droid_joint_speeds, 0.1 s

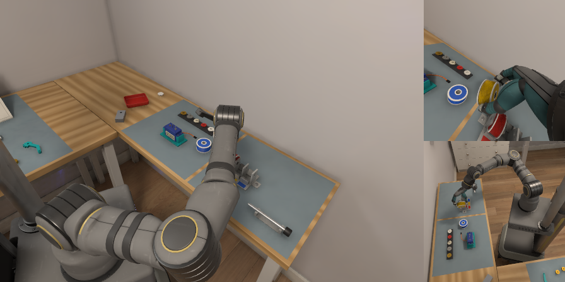R joints 56 74 99 110 104 -48 -143, 496 177 123, -12 36 -93, 89 46 6, 50, tips 13 7 105, 18 70 105, 3 69 105. Torso joints 460. Base. Camera 163 -351 629, 37 66 -66, 89 -44 6

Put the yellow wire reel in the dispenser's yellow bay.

[0.24, 0.63, 0.06, -0.50, 0.53, -0.27, -0.67, 0.56, 0.000, 0.000, 0.000, 0.000, 0.000, 0.000, 0.000, 0.000, 0.000, 0.000, 0.000, 0.000, 0.00]
